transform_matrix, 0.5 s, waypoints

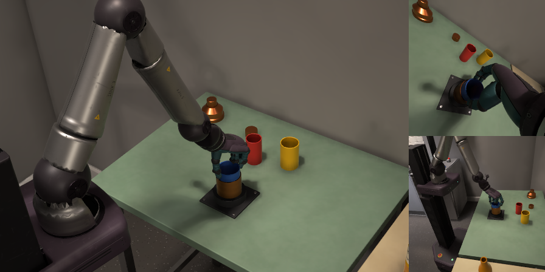R 509 -6 108, -1 0 -100, 100 -1 -1, 53, tips 15 11 124, 24 79 125, 6 79 125, -10 42 56, -22 42 51. Base. Camera -317 -951 1183, 49 62 -61, 75 -66 -7
matrix: 0.013 1.000 -0.009 0.509 1.000 -0.013 0.003 -0.006 0.003 -0.009 -1.000 0.108; gripper: 0.053; thumb: 0.015 0.011 0.124; index: 0.024 0.079 0.125; middle: 0.006 0.079 0.125; ring: -0.010 0.042 0.056; little: -0.022 0.042 0.051
base: 0.000 0.000 0.000

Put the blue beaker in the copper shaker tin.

matrix: 0.014 1.000 -0.008 0.509 1.000 -0.014 0.002 -0.006 0.002 -0.008 -1.000 0.099; gripper: 0.039; thumb: 0.016 0.022 0.124; index: 0.023 0.073 0.124; middle: 0.006 0.073 0.124; ring: -0.010 0.043 0.056
